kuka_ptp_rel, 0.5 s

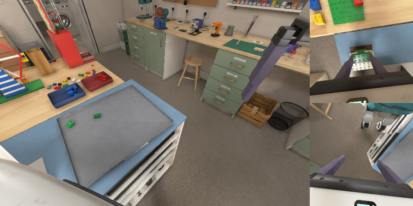R joints 109 36 -73 97 -69 115 -111, 410 -164 1188, 0 0 -100, 0 100 0, 128. L joints 76 116 -113 38 -57 74 -20, -56 820 913, 0 1 -100, 90 -44 0, 62. Torso joints 396. Base. Head 20 45. Camera 147 27 1368, 66 24 -71, 34 -94 0

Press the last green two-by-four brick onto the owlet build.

R: PTP_REL {A1 0.18, A2 -0.48, A3 -0.05, A4 -0.21, A5 0.07, A6 0.08, A7 0.29}
L: PTP_REL {A1 3.81, A2 -1.52, A3 -4.30, A4 -2.75, A5 0.62, A6 -0.41, A7 -1.24}
L: GRIP(52.4)
